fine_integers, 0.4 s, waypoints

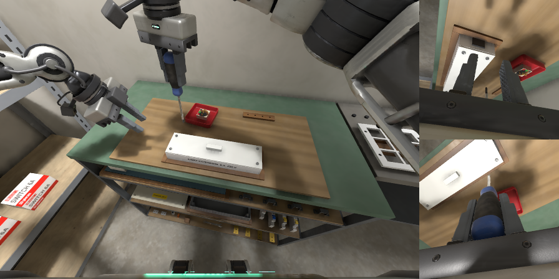R 461 83 263, 0 0 -100, 51 86 0, 29. L 438 205 137, 15 -45 -88, 99 4 14, 32. Base. Head 0 50. Camera 116 1 449, 64 0 -77, 0 -100 0
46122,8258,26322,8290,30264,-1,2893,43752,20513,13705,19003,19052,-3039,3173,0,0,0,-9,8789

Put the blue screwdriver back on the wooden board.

46877,1444,26434,4795,31067,25,0,43945,14286,13895,16051,18159,-4436,3173,2,-2,2,-5,8776
